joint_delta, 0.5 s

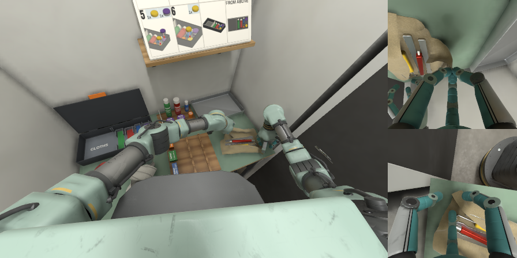R joints 25 33 -14 78 86 -146 -23, 418 -444 840, -26 -16 -95, 8 98 -19, 44, tips 0 -30 147, 26 15 147, -26 15 147. L joints 58 -13 -91 52 58 -46 -49, 543 -259 880, 36 -51 -78, 76 65 -7, 0, tips 0 8 148, 6 -5 149, -3 -1 147. Torso joints 508. Base. Head -5 55. Camera 98 -10 1531, 57 -5 -82, -9 -100 0

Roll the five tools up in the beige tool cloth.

R478500499507476533479501t500500500i500500500m500500500 L500500500500500500500535t500474483i467521472m527515477 B500500500
